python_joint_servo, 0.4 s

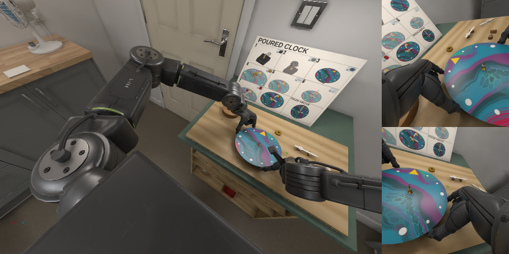R joints 107 34 -130 135 42 -75 153, 427 -103 36, 10 29 -95, 85 -52 -7, 52, tips 17 -7 102, 14 78 106, 5 37 62, -8 34 55, -18 33 50. L joints 92 37 -110 99 83 -35 41, 526 40 36, -23 -23 -95, -85 52 8, 56, tips 13 7 103, 13 -85 105, 5 -37 63, -8 -33 56, -18 -33 50. Torso joints 681. Base. Camera 114 44 503, 48 35 -80, 59 -81 0
right.servo_j([1.874, 0.590, -2.265, 2.363, 0.741, -1.307, 2.664])
right.gripper.move(0.052)
right.move_thumb(0.017, -0.007, 0.102)
right.move_index(0.014, 0.078, 0.106)
right.move_middle(0.005, 0.037, 0.062)
right.move_ring(-0.008, 0.034, 0.055)
right.move_little(-0.018, 0.033, 0.050)
left.servo_j([1.605, 0.641, -1.912, 1.726, 1.449, -0.615, 0.710])
left.gripper.move(0.056)
left.move_thumb(0.013, 0.007, 0.103)
left.move_index(0.013, -0.085, 0.105)
left.move_middle(0.005, -0.037, 0.063)
left.move_ring(-0.008, -0.033, 0.056)
left.move_little(-0.018, -0.033, 0.050)
torso.move(0.681)
base.move(0.000, 0.000, 0.000)

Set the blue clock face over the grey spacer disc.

right.servo_j([1.878, 0.604, -2.271, 2.375, 0.734, -1.308, 2.662])
right.gripper.move(0.060)
right.move_thumb(0.013, -0.010, 0.104)
right.move_index(0.013, 0.088, 0.104)
left.servo_j([1.604, 0.649, -1.910, 1.721, 1.459, -0.615, 0.695])
left.gripper.move(0.055)
left.move_thumb(0.016, 0.006, 0.104)
left.move_index(0.013, -0.088, 0.104)
left.move_middle(0.005, -0.037, 0.062)
left.move_ring(-0.009, -0.034, 0.056)
left.move_little(-0.017, -0.033, 0.050)
